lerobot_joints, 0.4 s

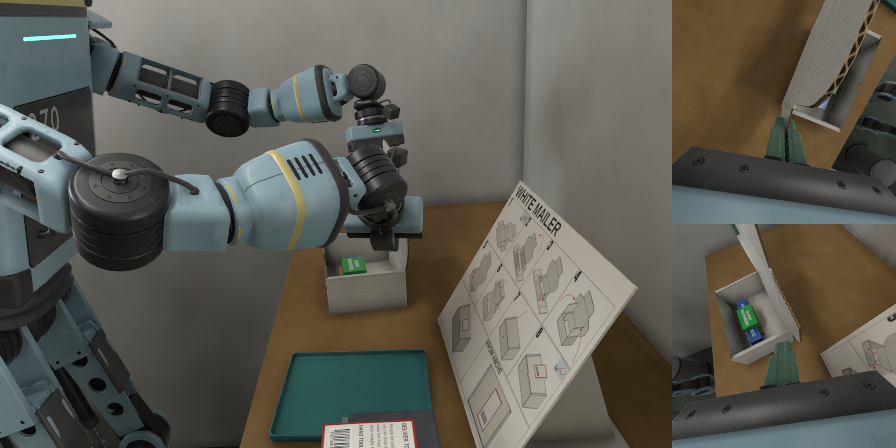R joints 68 19 -62 58 93 -58 -57, 597 -50 151, 15 70 -70, 98 -22 -1, 0. L joints 66 22 -36 56 58 -92 -62, 605 246 169, 7 -30 -95, -98 -22 0, 2. Torso joints 511. Base. Camera 533 -913 497, -3 94 -33, 100 0 -9
{"right_j1.pos": 67.7, "right_j2.pos": 19.3, "right_j3.pos": -61.6, "right_j4.pos": 58.3, "right_j5.pos": 93.5, "right_j6.pos": -58.4, "right_j7.pos": -56.6, "right_grip.pos": 0, "left_j1.pos": 66.4, "left_j2.pos": 22.2, "left_j3.pos": -36.0, "left_j4.pos": 55.7, "left_j5.pos": 57.9, "left_j6.pos": -92.3, "left_j7.pos": -61.9, "left_grip.pos": 2, "t1.pos": 511.4, "forward.pos": 0.0, "left.pos": 0.0, "turn_left.pos": 0.0}

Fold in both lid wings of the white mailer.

{"right_j1.pos": 65.4, "right_j2.pos": 26.1, "right_j3.pos": -68.0, "right_j4.pos": 76.8, "right_j5.pos": 75.9, "right_j6.pos": -45.2, "right_j7.pos": -22.1, "right_grip.pos": 0, "left_j1.pos": 60.4, "left_j2.pos": 24.4, "left_j3.pos": -33.8, "left_j4.pos": 68.0, "left_j5.pos": 53.6, "left_j6.pos": -91.5, "left_j7.pos": -40.1, "left_grip.pos": 3, "t1.pos": 511.9, "forward.pos": -0.1, "left.pos": 0.0, "turn_left.pos": 0.0}
